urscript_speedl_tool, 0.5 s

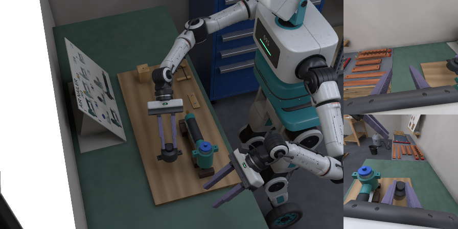R -51 1326 981, 8 59 -80, -99 0 -10, 31. L 89 1253 729, -73 64 -25, -33 0 94, 60. Base. Camera 1487, -2 76 65, 100 3 0

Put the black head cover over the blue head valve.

speedl(in_tool([0.167, -0.107, -0.092, 0.00, 0.00, 0.00]), a=5) # right
rq_move(255) # right
speedl(in_tool([0.000, 0.000, 0.000, 0.00, 0.00, 0.00]), a=5) # left
rq_move(135) # left
set_base([0.000, 0.000, 0.000])
